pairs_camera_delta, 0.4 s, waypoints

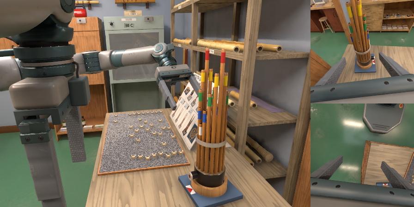R -133 118 332, 3 95 31, -14 -31 94, 128. L 116 -2 726, 34 77 -53, -92 16 -36, 110. Base. Camera 489, -3 -95 -31

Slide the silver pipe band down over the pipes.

R: position x=+0 y=+0 z=+0 | L: position x=-3 y=-7 z=+5 rotation rx=+0.1 ry=+0.1 rz=+0.3 | base forward=+0 left=+0 turn_left=+0.0
